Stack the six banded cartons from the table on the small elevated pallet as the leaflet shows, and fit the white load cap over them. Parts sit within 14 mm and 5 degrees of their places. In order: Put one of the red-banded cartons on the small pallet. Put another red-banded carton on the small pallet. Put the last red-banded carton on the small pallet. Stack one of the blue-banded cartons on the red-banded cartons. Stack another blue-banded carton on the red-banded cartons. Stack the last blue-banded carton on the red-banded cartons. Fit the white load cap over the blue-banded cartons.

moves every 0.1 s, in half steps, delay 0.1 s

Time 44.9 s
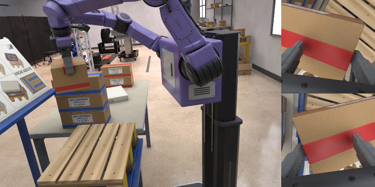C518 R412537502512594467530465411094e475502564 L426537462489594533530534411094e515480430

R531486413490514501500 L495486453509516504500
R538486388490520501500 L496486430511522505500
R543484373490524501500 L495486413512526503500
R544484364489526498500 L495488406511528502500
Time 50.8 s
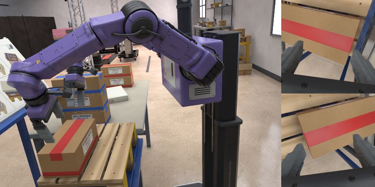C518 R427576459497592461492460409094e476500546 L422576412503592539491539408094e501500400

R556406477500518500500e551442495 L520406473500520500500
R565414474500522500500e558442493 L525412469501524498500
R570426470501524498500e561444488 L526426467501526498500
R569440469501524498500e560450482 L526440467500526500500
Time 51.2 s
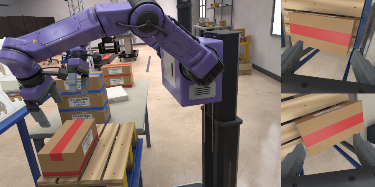C518 R435561455492592461483460410094e485490545 L425561408507592538481539410094e504497398

R561458473501522498500e554460480 L523458472500522500500
R550472475500518500500e544468484 L520472477498518499500
R537484484500514500500 L513484484498512499500
R525492488 L508492491498508499500
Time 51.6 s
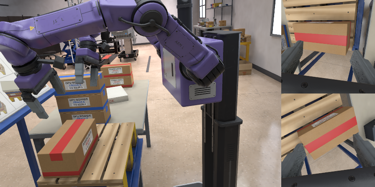C518 R445554451488592463472461412094e492484542 L429555403512592537471539412094e505497397

L503498495500506500500
R507500497500502500500 L501500498
hold
R500500500
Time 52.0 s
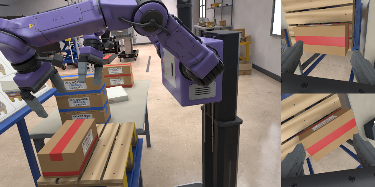C518 R447554450487592463469461413094e494483541 L430554402513592536468538413094e505497396

hold
hold
B498500498
B492500491
B484500480
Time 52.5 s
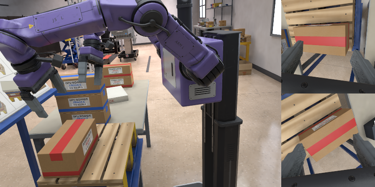C518 R447554450487592463469461413094e495483542 L430554403513592536468539414094e506497397

L505496503500500500500 B475501468
R506496506 L506494506 B467501458
R506496506 B459502449
L502498504 B452503441
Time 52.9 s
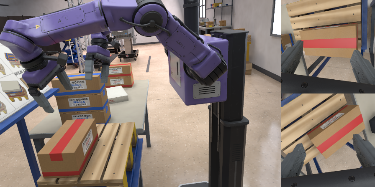C518 R455554462484592465461461417094e514483550 L433554417517592535460539417094e508497405

B446503434
R503498502 B442504430
B438504424
L502498501 B435505420
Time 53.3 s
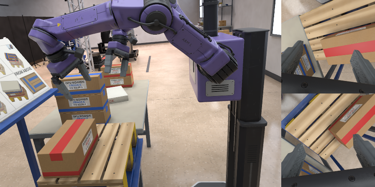C518 R474554485477592468445461426094e551483559 L443554445524592531444539427094e515497418

B432505419
B432505418
B433505419
B435505420
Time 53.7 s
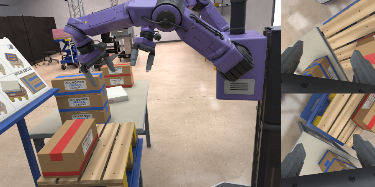C518 R503554506470592475429461441094e596483560 L464554475530592524428539442094e527497432

B438505425
B442504430
B447504437
B453503444
